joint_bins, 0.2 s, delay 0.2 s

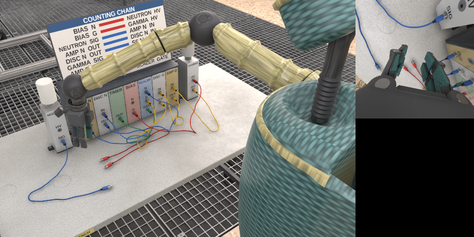R joints 107 -1 61 73 -66 -65 27, 813 227 121, 7 4 -100, 61 -79 1, 45. Torso joints 642. Camera -209 644 961, 61 -53 -59, -67 -74 -3

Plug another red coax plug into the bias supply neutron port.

126 140 133 146 120 128 74 102 129
